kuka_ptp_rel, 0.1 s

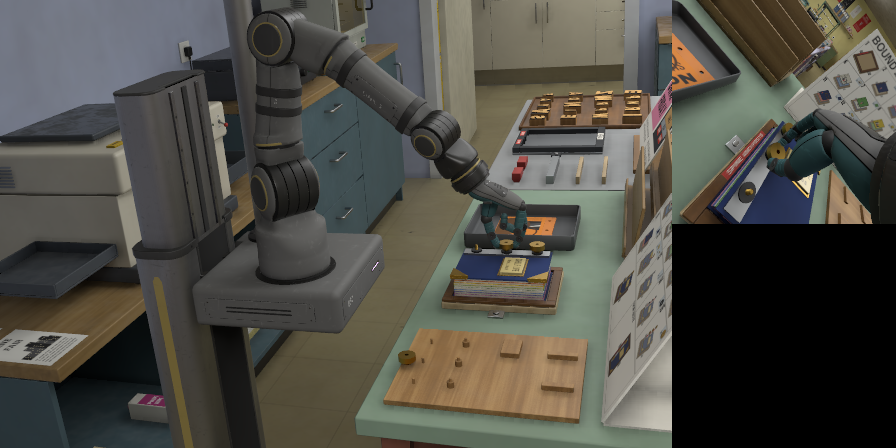R joints 41 -4 35 131 25 17 -29, 447 -6 72, -1 0 -100, 100 5 -1, 10, tips 12 24 104, 14 55 105, 6 38 52. Torso joints 504. Base. Camera 635 -1274 588, -34 88 -34, 94 32 -10

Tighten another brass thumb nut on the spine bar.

PTP_REL {A1 11.83, A2 -2.16, A3 13.27, A4 -0.36, A5 -7.48, A6 1.39, A7 15.07}
GRIP(0.0)
